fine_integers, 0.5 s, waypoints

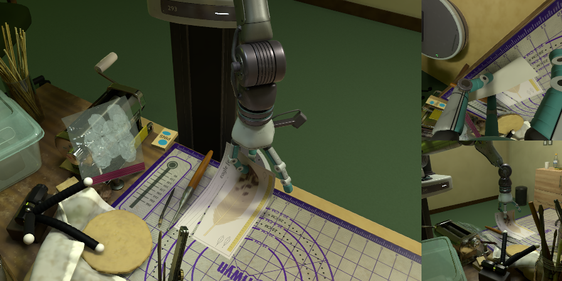R 456 210 52, 0 0 -100, 100 -3 0, 53, tips 0 -5 121, 75 44 111, -7 4 122. Camera 988 254 618, -71 -16 -68, -22 98 0
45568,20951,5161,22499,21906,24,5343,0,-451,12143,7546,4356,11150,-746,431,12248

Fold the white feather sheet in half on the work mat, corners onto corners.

46450,20645,10203,22144,21752,1582,4167,0,-268,12066,7949,4616,10880,-223,98,11957
